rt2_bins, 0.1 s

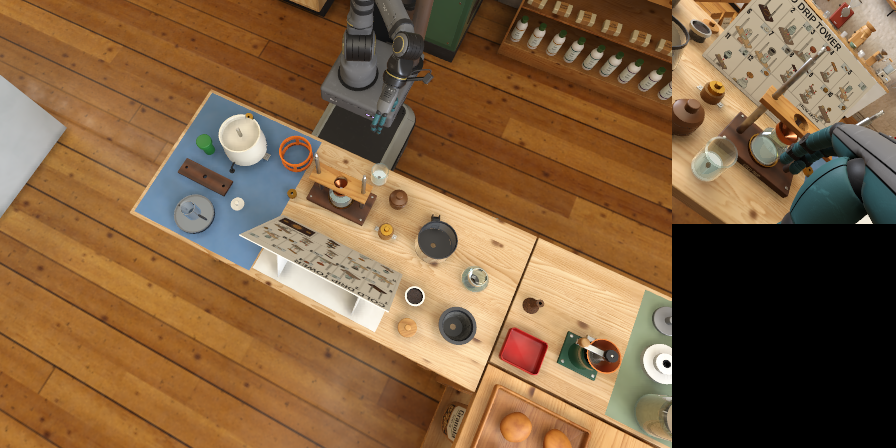R 333 215 206, 4 2 -100, 99 -11 3, 71, tips 13 -2 105, 18 81 106, 4 81 105. Base. Camera 953 410 1346, -23 -15 -96, -45 89 -3

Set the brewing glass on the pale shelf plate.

0 132 129 122 133 127 124 30 128 128 128 128 128 128 128 128 128 128 128 128
